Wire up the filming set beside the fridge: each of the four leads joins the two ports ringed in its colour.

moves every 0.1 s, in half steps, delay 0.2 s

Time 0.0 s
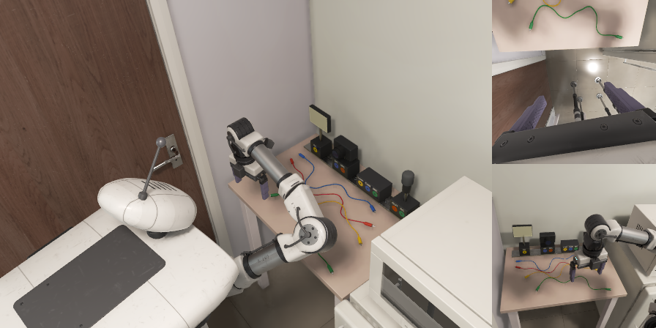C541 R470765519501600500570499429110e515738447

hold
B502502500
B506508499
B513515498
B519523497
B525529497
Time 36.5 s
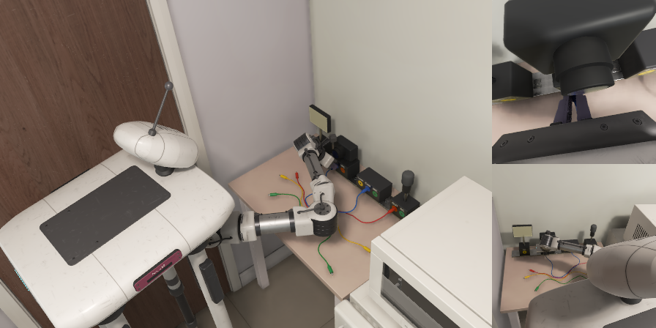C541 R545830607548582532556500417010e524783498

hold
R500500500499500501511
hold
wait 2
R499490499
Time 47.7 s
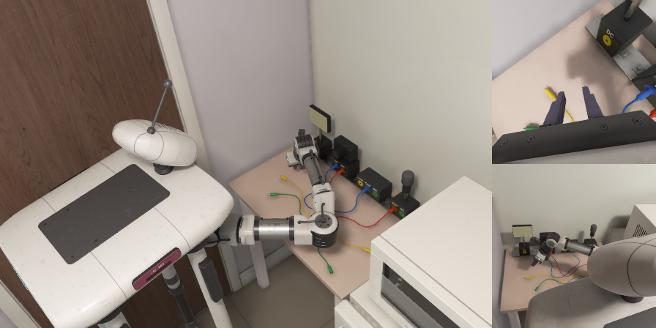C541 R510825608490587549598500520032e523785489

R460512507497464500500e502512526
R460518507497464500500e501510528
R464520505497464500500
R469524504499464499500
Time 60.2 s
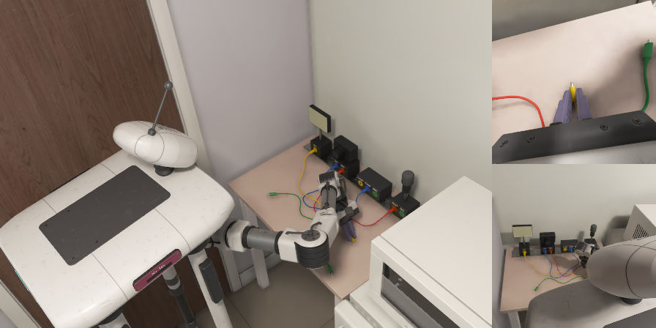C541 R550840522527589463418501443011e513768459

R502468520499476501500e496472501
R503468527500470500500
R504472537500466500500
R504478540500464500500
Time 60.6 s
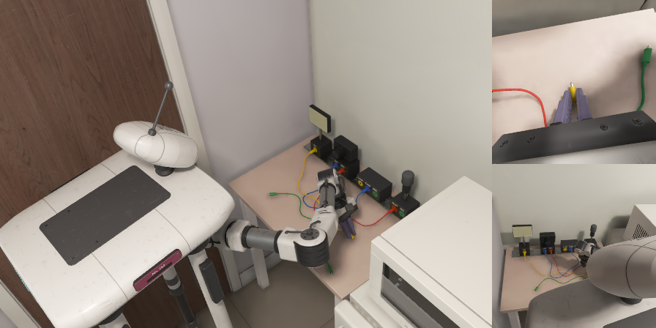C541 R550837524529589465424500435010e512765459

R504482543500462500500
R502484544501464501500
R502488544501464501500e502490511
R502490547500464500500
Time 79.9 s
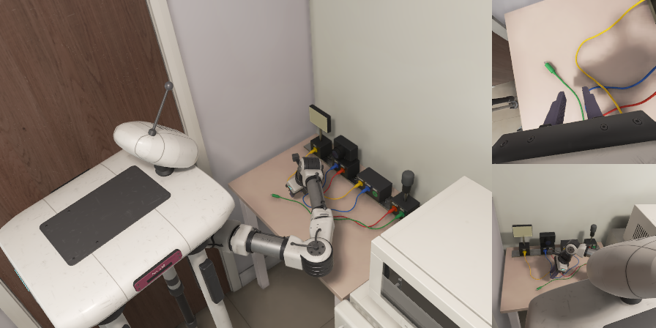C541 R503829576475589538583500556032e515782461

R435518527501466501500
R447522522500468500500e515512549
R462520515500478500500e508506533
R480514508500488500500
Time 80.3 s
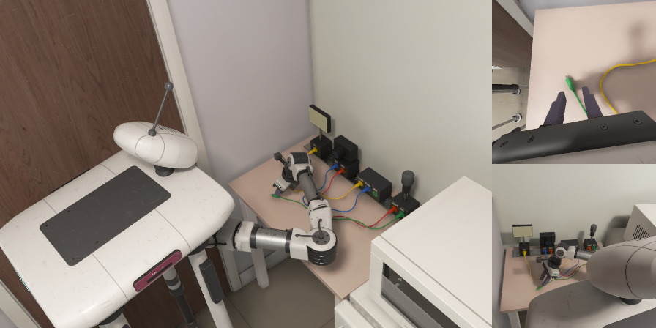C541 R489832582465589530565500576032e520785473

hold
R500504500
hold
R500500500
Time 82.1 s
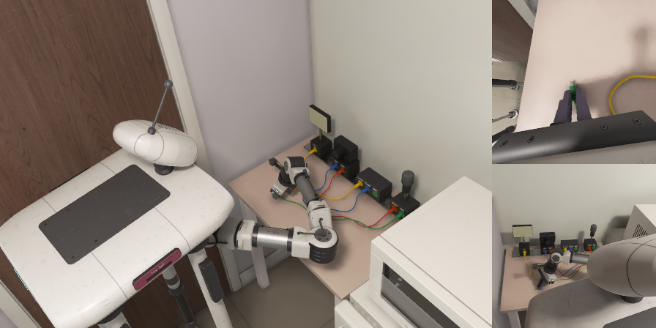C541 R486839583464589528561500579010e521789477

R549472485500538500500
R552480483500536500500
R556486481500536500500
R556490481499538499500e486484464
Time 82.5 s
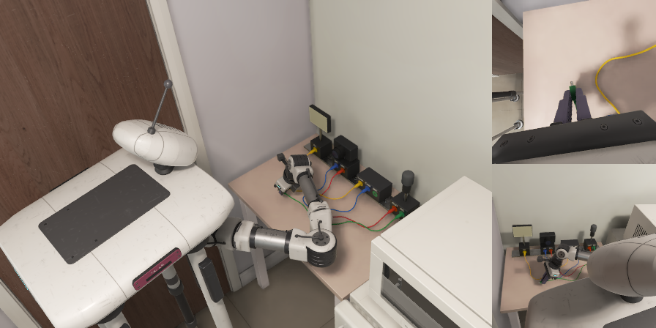C541 R494832581471589535577500564010e519784470

R556494481499538499500e486480467
R556496481500538500500e486482470
R558496480500538500500e485486465
R559494479500538500500e486486472
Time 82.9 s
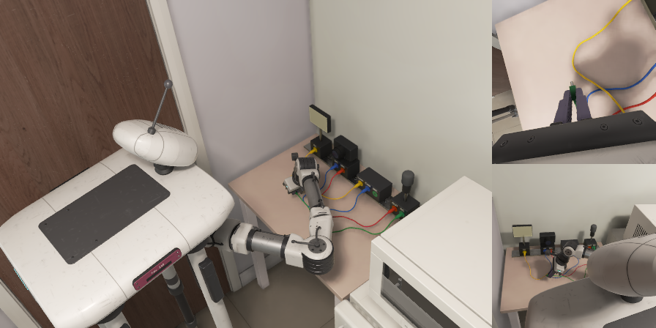C541 R505830577482589541592500540010e516781462

R558494480500538497500
R558494480500538497500
R556496479499538499500
R559496479500538500500
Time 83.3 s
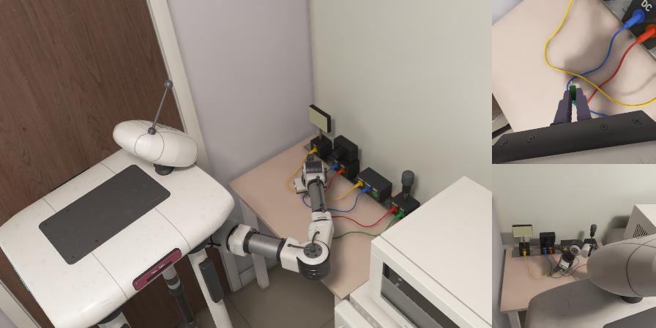C541 R518829573494589545599500513010e513778456

R559494479500538500500e492484488
R558494477500538500500e492480488
R556494479499538499500e495478494
R556496479499538499500e496484496
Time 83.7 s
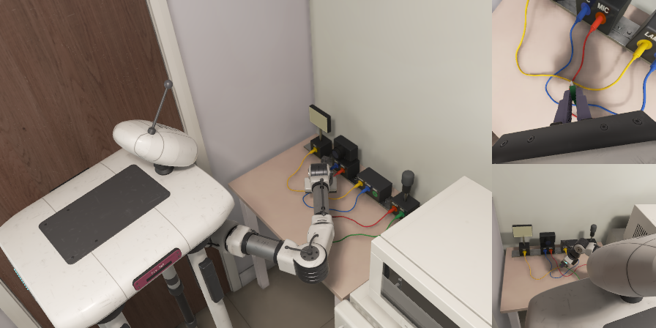C541 R530828568507589545599500485010e511776453

R558494477499538499500e497488497
R556494476501538499500e497486500
R558496477501538499500
R559498479499538499500
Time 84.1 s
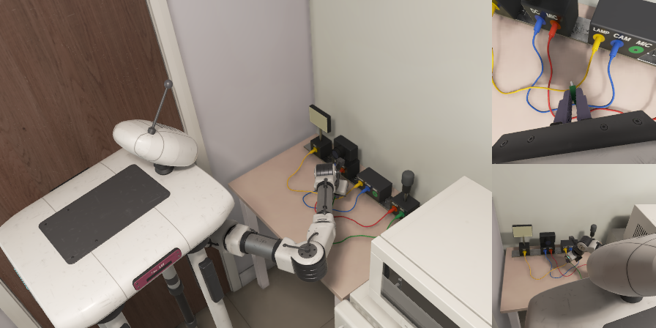C541 R543827564519589541591500458010e510772452

R558502480499536499500
R557506486499536499500
R554514494500538500500e513494523
R550520501500536500500e516494529
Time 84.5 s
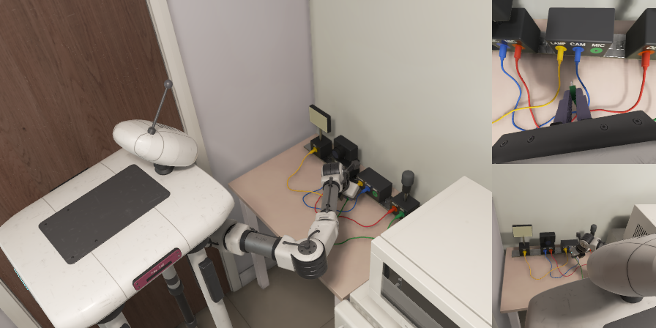C541 R555826559530589534576500435010e510770453

R534518504499524499500
R518512505499512499500
R507506505
hold
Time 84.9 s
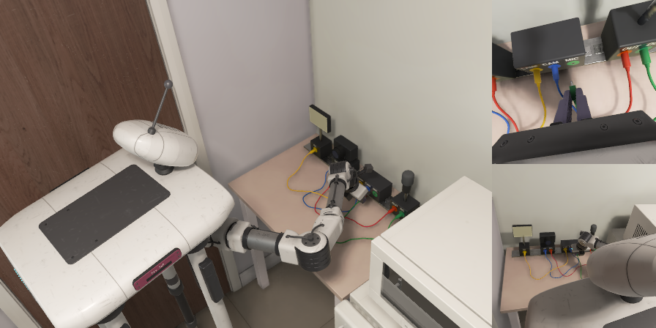C541 R565830559537589526558500419010e513770458

hold
hold
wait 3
R513500502
R525500504
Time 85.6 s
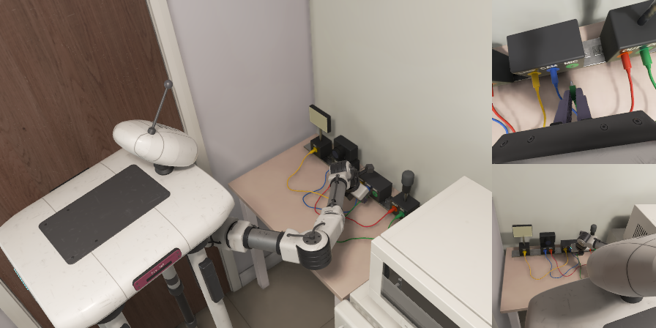C541 R566830560537589525557500418010e514770459

R528500507
R521500508
R515500508
R511500506
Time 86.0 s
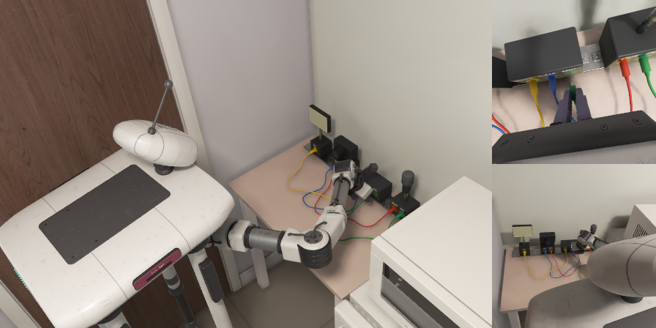C541 R570830560537589525557500418010e515771461

R508500506
R507500505
R510500505
R512500508501502499500
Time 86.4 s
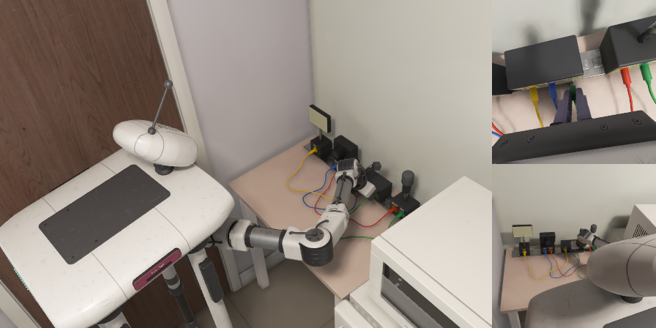C541 R572830562537589525557500418010e516772463

R514500509
R514500509502500496500
R511500506
hold
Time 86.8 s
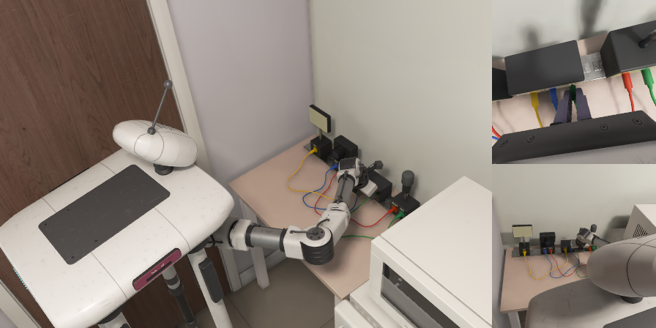C541 R574830563538589525556500417010e517772465

hold
R506500503501500499500
R501500501e499494499
R499500499500500500500
hold
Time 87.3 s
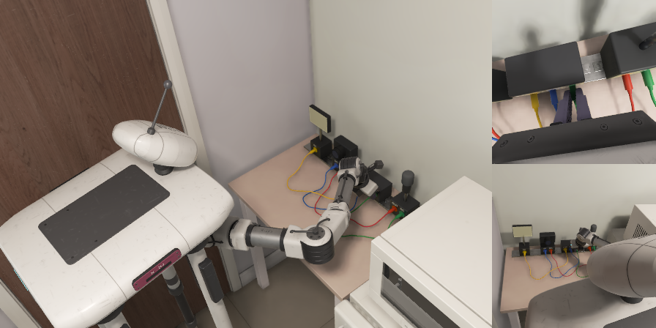C541 R575830563537589525556500417010e517772465

R499500499
hold
hold
R500500500500500500511
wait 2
R500498500
R499488499
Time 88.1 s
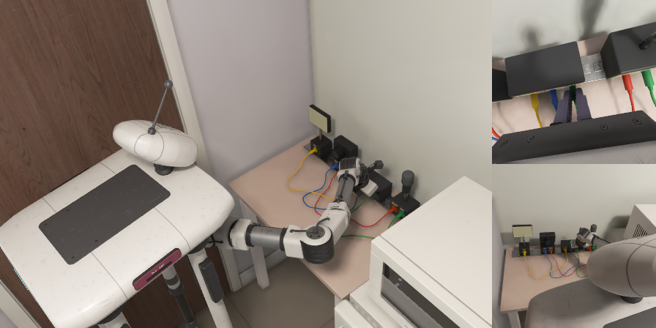C541 R575830563538589526556500417010e517772465

R496478496
R486462491
R475458482500500500529
R463456474e479468465
R449450465e471464453
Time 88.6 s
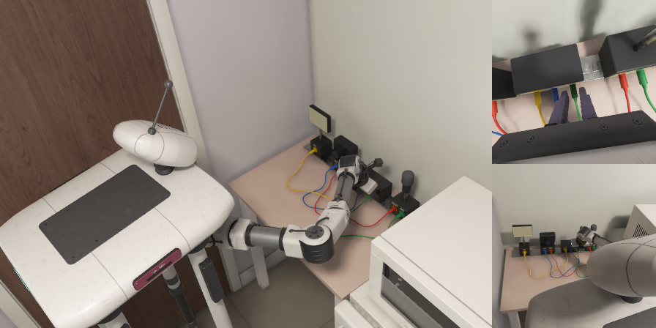C541 R572825562538589525556500417028e515769463

R444450462e467468449
R445460463e467474452
R452472468e471482459
R459480473e475486466
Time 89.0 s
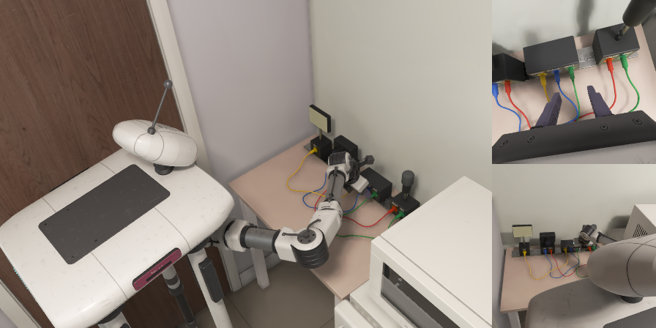C541 R563816555538589525556500417050e510763455

R471490480
R484496488
R493500495
hold
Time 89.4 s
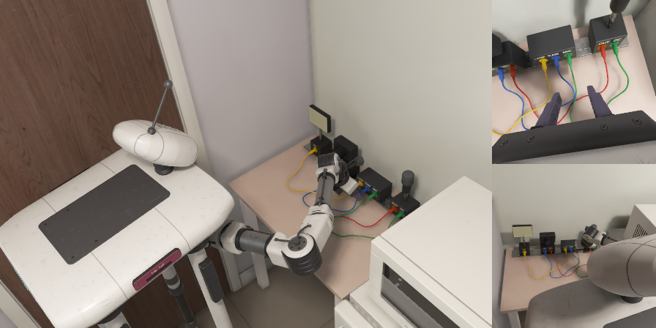C541 R555812549538589525556500417050e505760448

hold
hold
hold
hold
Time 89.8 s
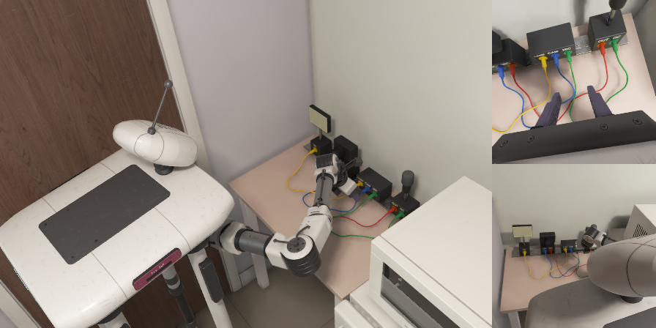C541 R554812549537589525556500417050e504760448

hold
hold
hold
hold
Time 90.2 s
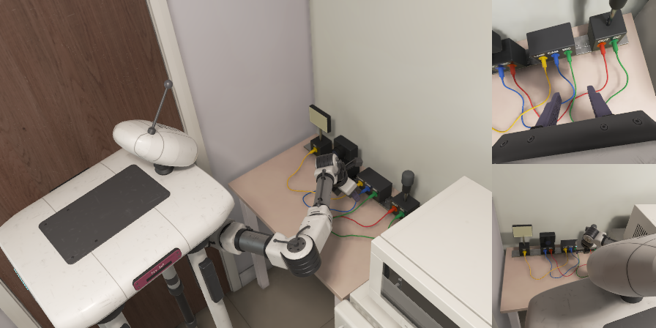C541 R554812549537589525556500417050e504760448

hold
hold
hold
hold
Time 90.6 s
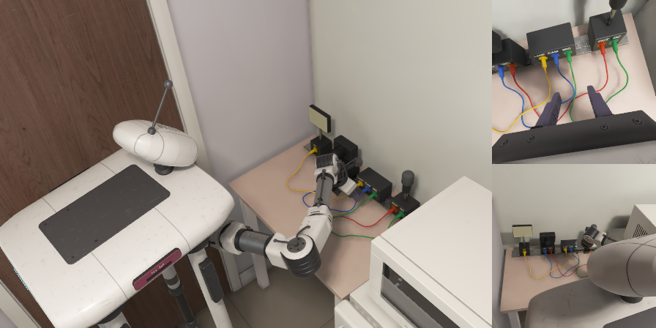C541 R554812549537589525556500417050e504760448

done
